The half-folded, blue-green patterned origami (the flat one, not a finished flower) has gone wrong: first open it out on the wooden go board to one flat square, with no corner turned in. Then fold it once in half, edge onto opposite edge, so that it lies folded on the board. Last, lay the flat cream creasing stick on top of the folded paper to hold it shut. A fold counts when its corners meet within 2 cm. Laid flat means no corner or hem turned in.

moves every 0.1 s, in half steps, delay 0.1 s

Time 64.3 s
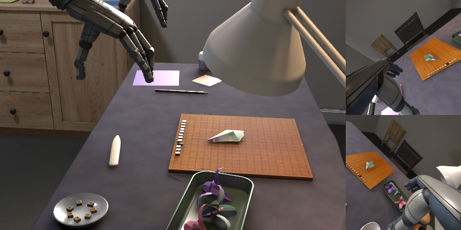C524 R474559427500600501600500501093t515490622i521603619m504605623r487605619l472601598e373472425 L478563532500600499400500498093t515510622i521397619m504395623r487394619l472398598e392467501

hold
E504490
E513464
E524433
E532410
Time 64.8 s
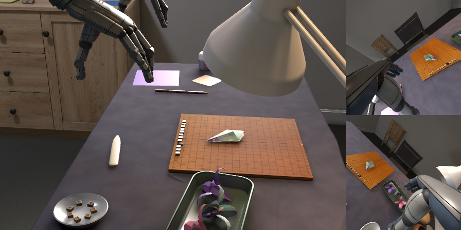C524 R474559427500600501600500501093t515490622i521603619m504605623r487605619l472601598e373472425 L478563532500600499400500498093t515510622i521397619m504395623r487394619l472398598e392467501

E533407
E526426
hold
hold
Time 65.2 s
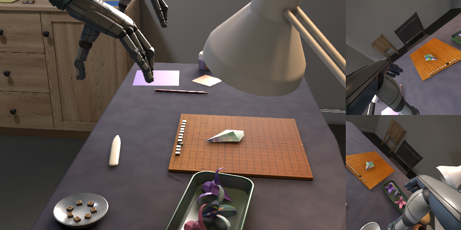C524 R474559427500600501600500501093t515490622i521603619m504605623r487605619l472601598e373472425 L478563532500600499400500498093t515510622i521397619m504395623r487394619l472398598e392467501

hold
hold
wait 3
Rt504502501i500502499
Rt528517502i501509496m500507498r500502499
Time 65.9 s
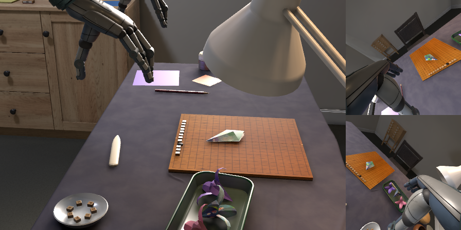C524 R474559427500600501600500501093t515490622i521603619m504605623r487605619l472601598e373472425 L478563532500600499400500498093t515510622i521397619m504395623r487394619l472398598e392467501

Rt553547492i503524486m500522493r499508497l498504498
Rt554574473i505530479m500530487r497524486l494510493
Rt523586456i504525479m501533479r496531477l491515487
Rt491569459i503514486m501519487r496523481l491515485
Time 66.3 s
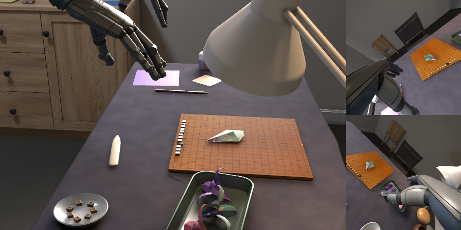C524 R474559427500600501600500501069t576547608i525631603m504631613r486622611l468608594e373472425 L478563532500600499400500498093t515510622i521397619m504395623r487394619l472398598e392467501

Rt480541474i501505494m500510491r498511489
Rt484518489i500498502m500504495l498502498
Rt492502502i501492508m500485511r500498502
Rt492490513i502487512m500435522r502462522l502483514
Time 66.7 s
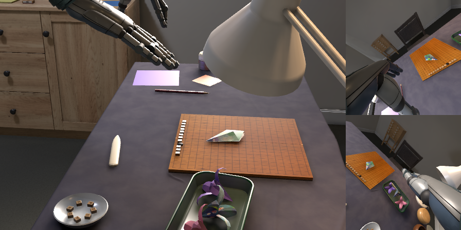C524 R474559427500600501600500501024t559603574i527638595m504647601r483639596l461619583e373472425 L478563532500600499400500498093t515510622i521397619m504395623r487394619l472398598e392467501

Rt486482518i502477517m501395494r506412512l509445519
Rt478480514i502482513m501405459r508399476l517420496
Rt481489506m501449457r506429455l516432471
Rt489495500i500493504l515465464
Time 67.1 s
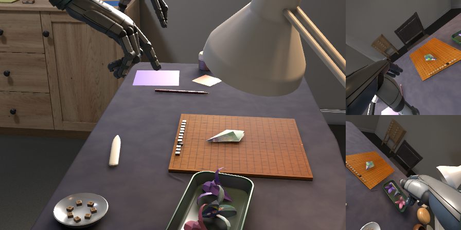C524 R474559427500600501600500501000t543586592i529617612m505544604r488555611l466564602e373472425 L478563532500600499400500498093t515510622i521397619m504395623r487394619l472398598e392467501

Rt496497502m500497491
Rt500496503m500498493r500498494l502498492
Ri500499500r500499497
Rt500498500r500499497l501500498 Li498500500m500513501r500505502l500501500
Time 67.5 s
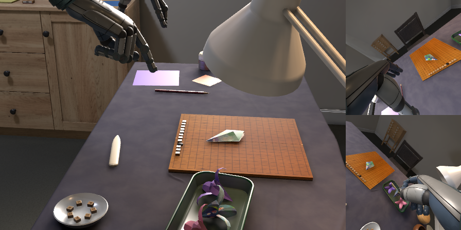C524 R474559427500600501600500501000t533580595i529610616m505529576r491526573l481529566e373472425 L478563532500600499400500498093t515510622i521397619m504395623r487394619l472398598e392467501

Rt500499499r500500497 Li496500500m500537495r500526502l501514506
Li495500500m501558477r501558487l504542504
Rr500500498 Lm502551467r503563464l508560486
Rr500500498l501500500 Lm502530470r504544458l508551469
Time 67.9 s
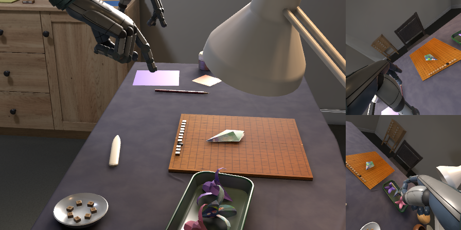C524 R474559427500600501600500501000t533578594i529610616m505529574r492526570l481529565e373472425 L478563532500600499400500498075t515510622i517397619m505444611r487439617l474428605e392467501

Lr503517475l506527470
Lm501504493l503508486
Lr500501497
L502500498r500501495l501501496
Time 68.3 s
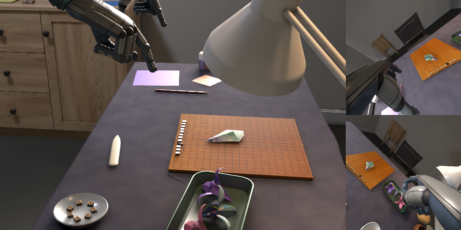C524 R474559427500600501600500501000t533578594i529610616m505529574r492526569l481529564e373472425 L478563532500600499400500498065t515510622i516397619m506463587r491468583l481467575e392467501

L510502495502502498500r500501498l501501498
L525506484504506496500r500500498l501500498
L543512469504510496500r500500498l501500499e525504510
L562516453506512494500r500500498e535508515
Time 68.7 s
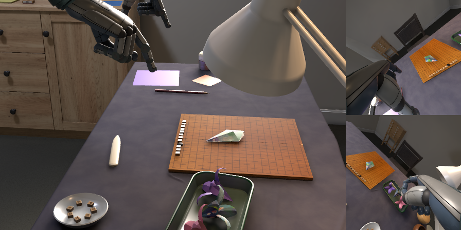C524 R474558427500600501600500501000t533578594i529610616m505529574r492526569l481529564e373472425 L481564530502600501400502500065t515510622i516397619m507464587r491469580l481468572e394467501

L575520436507514491500e545512518
L587524419505516486500r500500499e555516520
L592524403503514486500e560522525
L593524387499512486500e566528529
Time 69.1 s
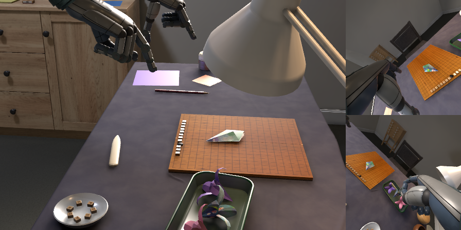C524 R474558427500600501600500501000t533578594i529610616m505529574r492526569l481529564e373472425 L499569514509599505401509512065t515510622i516397619m507464587r491469579l482468571e403470504

L592520379495508486500e570534534
L588512379491500489500e571542536
L581504386484492495500e568552527
L574498402482486499500e562558523
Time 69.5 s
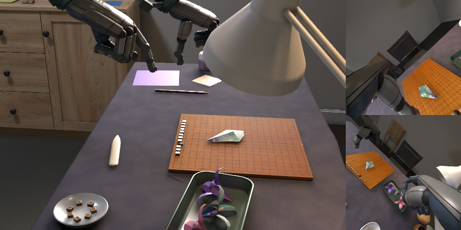C524 R474559427500600501600500501000t533578594i529610616m505529574r492526569l481529564e373472425 L516573492516599502403516516065t515510622i516397619m507464587r491469579l482468571e419477513

L566492423480482504500
L558486452477478512500
L552482482474476518500
L545482510472476522500e543562546
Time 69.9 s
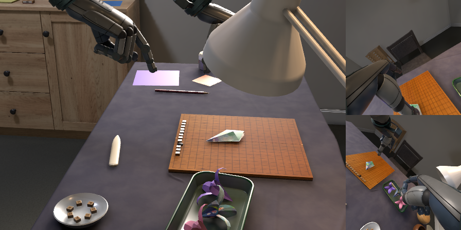C524 R474559427500600501600500501000t533578594i529610616m505529574r492526569l481529564e373472425 L531571474511599487401510498065t515510622i516397619m507464587r491469579l482468571e432491519

L540484531472478526500e534562549
L534486551472480526500e526556546
L527488560472482526500e521552542
L521490566472486524500e515548539
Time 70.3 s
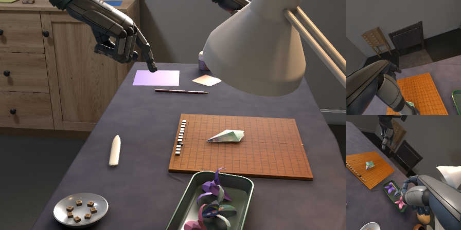C524 R474559427500600501600500501000t533578594i529610616m505529574r492526569l481529564e373472425 L539567480495595468402489482065t515510622i516397619m507464587r491469579l482468571e439504529

L515492567476490518500e509538535
L511494561481492515500e506532527
L506494549483494511500
L503498532489496507500
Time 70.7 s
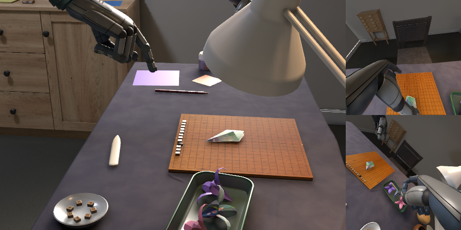C524 R474558427500600501600500501000t533578594i529610616m505529574r492526569l481529564e373472425 L542565493486586452406472478065t515510622i516397619m507464587r491469579l482468571e442513536

L501498518494498504500
hold
L500500502
hold
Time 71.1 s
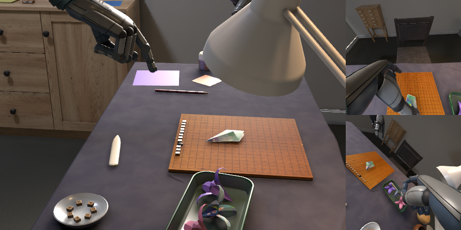C524 R474559427500600501600500501000t533578594i529610616m505529574r492526569l481529564e373472425 L542565497484584448407469478065t515510622i516397619m507464587r491469579l482468571e442514539

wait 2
Re500502480
Re499504464
R500500500e497506458
Re499508458
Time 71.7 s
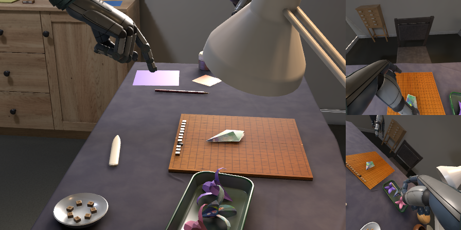C524 R474559427500600501600500501000t533578594i529610616m505529574r492526569l481529564e373473421 L542565497485584448407469478065t515510622i516397619m507464587r491469579l482468571e442514539

Re499510456
Re500514454
Re500518452
R500502502e500520448
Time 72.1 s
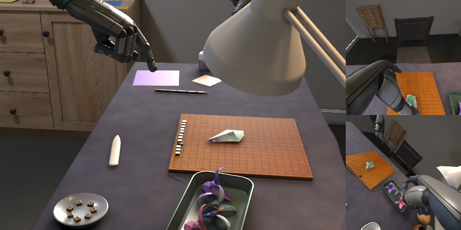C524 R474558427500600501600500501000t533578594i529610616m505529574r492526569l481529564e372475412 L542565497485584448407469478065t515510622i516397619m507464587r491469579l482468571e442514539

Re502524446
Re502532444
R500500500502498500500e503538442 L500500500
R500500500e505544442
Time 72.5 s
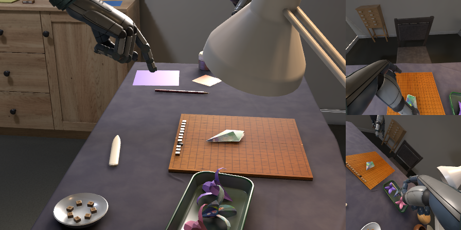C524 R474559427501600500600499501000t533578594i529610616m505529574r492526569l481529564e373480400 L542565497485584448407469478065t515510622i516397619m507464587r491469579l482468571e442514539

R500500502e507550442
Re508558446
R500500502e510562453 Lt500497500i500502501
R516506525498498498500e523546484 Lt500488500i499511503
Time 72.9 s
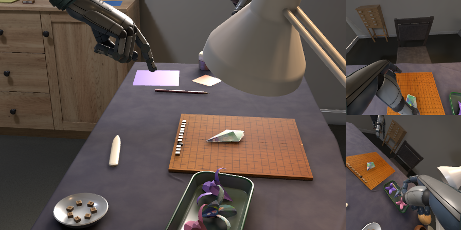C524 R474559427500600501600500501000t533578594i529610616m505529574r492526569l481529564e374491388 L542565497485584448407469478065t515510622i516397619m507464587r491469579l482468571e442514539

R535514559496494494500e544522526 Lt500488500
R546520582497492492500e552510550 Lt500489500i499511503
R549520588497492490500e552510558 Lt500488500i500512502
R549520586497492490500e549514562 Lt500489500i500512501
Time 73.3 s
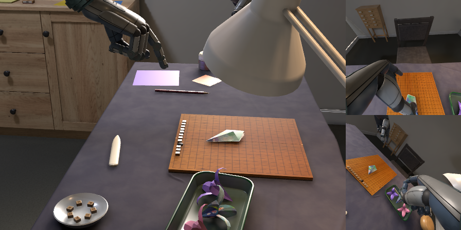C524 R479560435503600499600497504000t533578594i529610616m505529574r492526569l481529564e382498390 L542564496485584448407469478049t515499622i515407621m507464587r491469579l482468571e442514538

R548520582499492490500e547518564 Lt500491500i500512501
R549520584499492488500e545522568 Lt500494500i500512500
R549518584497492488500e543528570 Lt500496500i500510500
R549518584497492490500 Lt500495500
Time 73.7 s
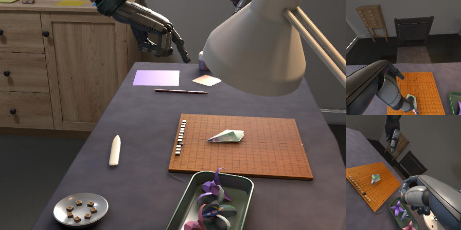C524 R490565453510599498599490510000t533578594i529610616m505529574r492526569l481529564e393502405 L542564497485584448407469478029t515487622i515421623m507464587r491469579l482468571e442514538

R549520586497490488500 Lt500493500i500503500
R549520586497490488500e532550577 Lt500492500
R548518582497492488500e526558576 Lt500499499i500506499r500500499l501500499
R534512557 Lt500500499i500501500
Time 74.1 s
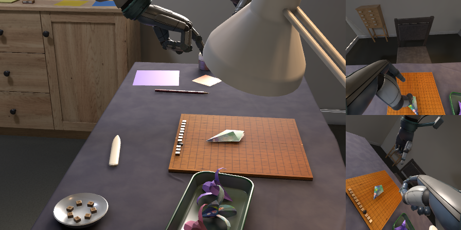C524 R503569473518598496597483517000t533578594i529610616m505529574r492526569l481529564e401511421 L542565497485584448407469478017t515479622i515430623m507464587r491469579l482468571e442514539

R514504525 Lt500497500i500499500
Lt500496500
hold
R500500500500498498500
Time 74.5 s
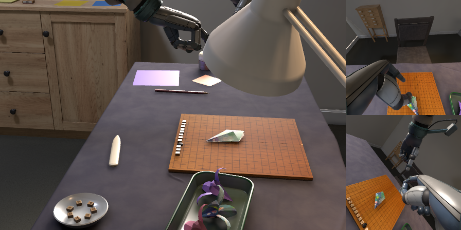C524 R507571481521598495596480519000t533578594i529610616m505529574r492526569l481529564e403516429 L542565497485584448407469478015t515477622i515431623m507464587r491469578l482468570e442514538

Ll500499501
hold
hold
L500500500
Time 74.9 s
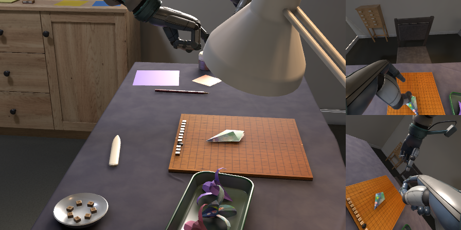C524 R507571481522597496596479520000t533578594i529610616m505529574r492526569l481529564e403516428 L542565497485584448407469478013t515475622i515430623m507464587r491469578l482467571e442514539

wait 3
R500504500 L500504500
R500512500e500512502 L500514500e500514498
R500524500e500526500 L500526500e500528498
R502536500e500538500 L502536500e500538500
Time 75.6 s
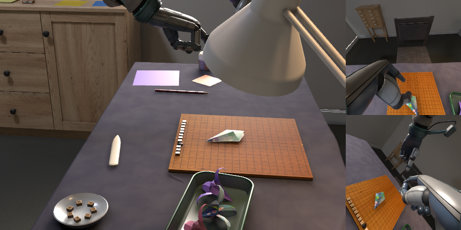C524 R507572481522597496596479520000t533578594i529610616m505529574r492526569l481529564e402517429 L542566497485584448407469478013t515475622i515430623m507464587r491469578l482467571e442516538

R502544500e500542500 L502542500e500542500
R500554500e502546500 L500554500e502548500
R500554500e502548500 L498556500e502548500
R500548500e500546500 L500548500e500544500
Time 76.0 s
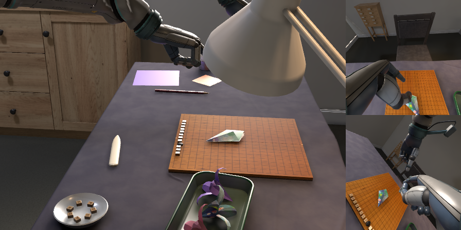C524 R507582481522597496596479520000t533578594i529610616m505529574r492526569l481529564e403526429 L542575497484584448407469478013t515475622i515430623m507464587r491469578l482467571e442525538

R500544500e500544500 L500542500e500544500
R500544500e500544500 L500544500e500546500
R500542500e500542500 L500544500e500544500
R500542500e500542500 L500544500e500544500
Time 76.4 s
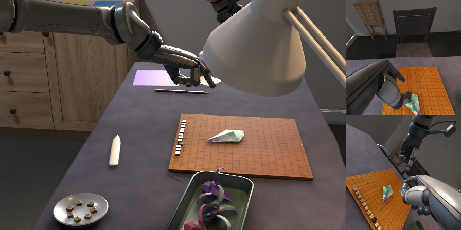C524 R507592481522597496596479520000t533578594i529610616m505529574r492526569l481529564e403536429 L542586497484584448407469478013t515475622i515430623m507464587r491469578l482467571e442535538

R500542500e500544500 L500542500e500544500
R500544500e500546500 L500544500e500546500
R500546500e500546500 L500544500e500546498
R500546500e500544500 L500544500e500544498
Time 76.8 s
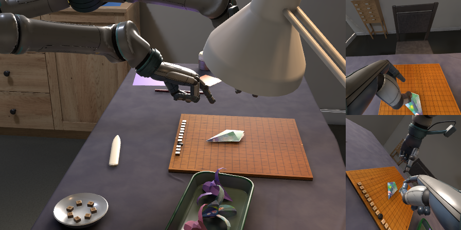C524 R507602481522597496596479520000t533578594i529610616m505529574r492526569l481529564e403546429 L542596497485584448407469478013t515475622i515430623m507464587r491469578l482467571e442545538

R500546500e500546500 L500546500e500546500
R500544500e500546500 L500546500e500546500
R500544500e500546500 L500546502e500546500
R500538500e500542500 L500536500e500542500
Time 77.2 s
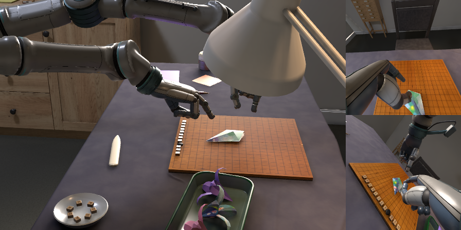C524 R507612481522597496596479520000t533578594i529610616m505529574r492526569l481529564e403556429 L542606497485584448407469478013t515475622i515430623m507464587r491469578l482467571e442555538

R500528500e500536498 L500528500e500538498
R500516500e500522498 L500514500e500522498
hold
hold
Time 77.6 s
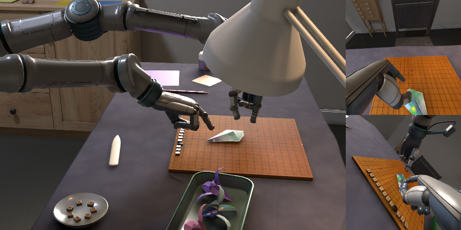C524 R507618481522597496596479520000t533578594i529610616m505529574r492526569l481529564e403563429 L542612497484584448407469478013t515475622i515430623m507464587r491469578l482467571e442562538

hold
R500502500 L500504500
hold
R498504498 L500504500
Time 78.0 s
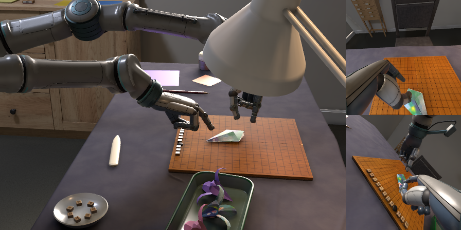C524 R507618481522597496596479520000t533578594i529610616m505529574r492526569l481529564e403563428 L542612497485584448407469478013t515475622i515430623m507464587r491469578l482467571e442562538

R499516492 L496508498
R499522488500502500500 L496514496
R499518492 L496514496
R500510500 L494514496500500502500
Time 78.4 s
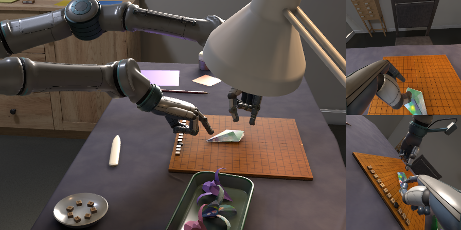C524 R507621479522597495596479519000t533578594i529610616m505529574r492526569l481529564e403564428 L542613496485584448407469478013t515475622i515430623m507464587r491469578l482467571e442562539

R500508502 L494514498
R498508500 L496514498
R500508498
R500506500
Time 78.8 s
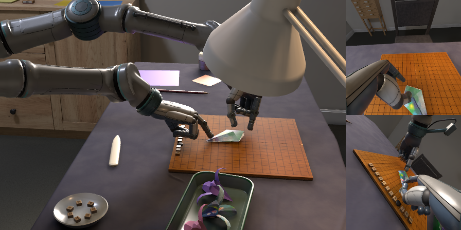C524 R507623479522597495596479519000t533578594i529610616m505529574r492526569l481529564e403564428 L541616496484584448408469478013t515475622i515430623m507464587r491469578l482467571e442562540

hold
hold
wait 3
L500500498
hold
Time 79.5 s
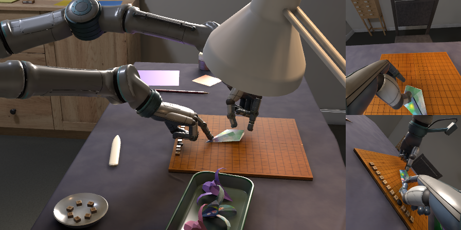C524 R507623479522597495596479519000t533578594i529610616m505529574r492526569l481529564e403564428 L541617496484584448408469478013t515475622i515430623m507464587r491469578l482467571e442562540

hold
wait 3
R500502500 L496504500
L492508497
L490506499
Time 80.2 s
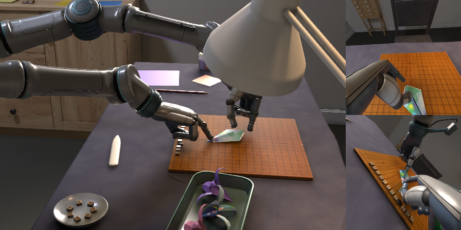C524 R507623479522597495596479519000t533578594i529610616m505529574r492526569l481529564e403564428 L541617495484584448408469478013t515475622i515430623m507464587r491469578l482467571e442562540

L492502499
L494500498
L494498496
L494496498
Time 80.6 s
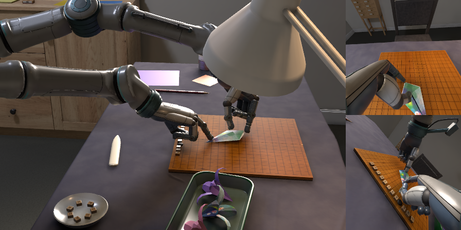C524 R507624479522597495596479519000t533578594i529610616m505529574r492526569l481529564e403564428 L539617495484584448408469478013t515475622i515430623m507464587r491469578l482467571e441560542

L496492500
L494488498
L494486498
L494488498
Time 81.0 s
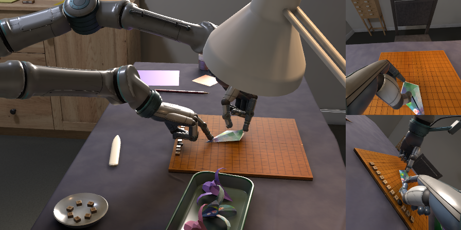C524 R507624479522597495596479519000t533578594i529610616m505529574r492526569l481529564e403564428 L537616494484584448408469478013t515475622i515430623m507464587r491469578l482467571e440558543

L492490497
Ri499500500 L494492498
hold
hold
